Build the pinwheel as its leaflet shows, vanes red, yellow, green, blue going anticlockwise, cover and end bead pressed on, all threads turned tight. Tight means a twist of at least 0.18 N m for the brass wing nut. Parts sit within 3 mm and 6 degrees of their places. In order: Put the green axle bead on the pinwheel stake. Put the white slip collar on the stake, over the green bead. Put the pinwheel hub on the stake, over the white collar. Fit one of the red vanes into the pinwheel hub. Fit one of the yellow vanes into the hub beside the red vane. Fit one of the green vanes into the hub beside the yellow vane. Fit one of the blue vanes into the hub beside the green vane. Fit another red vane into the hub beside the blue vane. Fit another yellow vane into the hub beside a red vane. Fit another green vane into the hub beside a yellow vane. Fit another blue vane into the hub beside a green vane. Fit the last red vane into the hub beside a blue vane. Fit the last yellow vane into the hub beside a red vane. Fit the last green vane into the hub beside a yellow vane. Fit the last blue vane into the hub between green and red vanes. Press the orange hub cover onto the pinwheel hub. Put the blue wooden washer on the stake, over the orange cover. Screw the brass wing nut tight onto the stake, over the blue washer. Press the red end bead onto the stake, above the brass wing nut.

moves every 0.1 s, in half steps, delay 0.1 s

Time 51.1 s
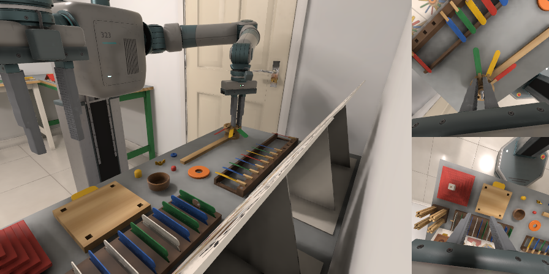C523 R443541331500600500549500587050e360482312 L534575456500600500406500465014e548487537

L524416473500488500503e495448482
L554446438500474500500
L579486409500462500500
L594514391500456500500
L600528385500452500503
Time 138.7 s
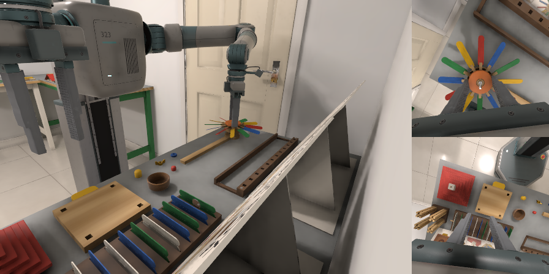C523 R443541331500600500549500587050e360481312 L532577463500600500503500400060e547490544

L499488501
hold
hold
L500496503
hold
hold
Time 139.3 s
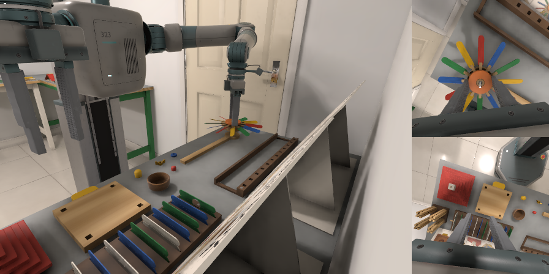C523 R443541331500600500549500587050e360481312 L532575463500600500503500400060e547489544

hold
hold
L499506501500502500500
L499512501
hold
L499506501500502500515
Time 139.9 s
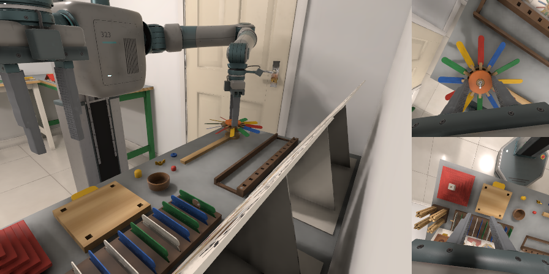C523 R443541331500600500549500587050e360481312 L532576463500600500502500400060e547490544

hold
hold
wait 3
L500494503
L500472503e499482504
L497444500e497466506
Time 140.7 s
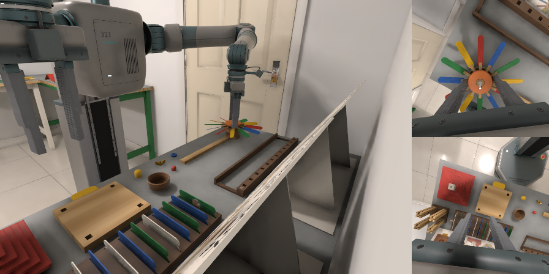C523 R443541331500600500549500587050e360481312 L532577463500600501502501400075e547490544

L487414493e496448496
L471402481500500500492e497440480
L438428455
L405468425500500500492
L379506406
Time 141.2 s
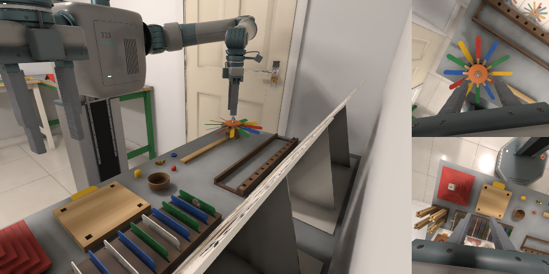C523 R443541331500600500549500587050e360482312 L528562460500600500502500400067e547481541

L369524396500500500494e509502331
L368528395e499506325
L366528396499498501493e485510319
L365528398e472518318
L366532396499498501494e463522322
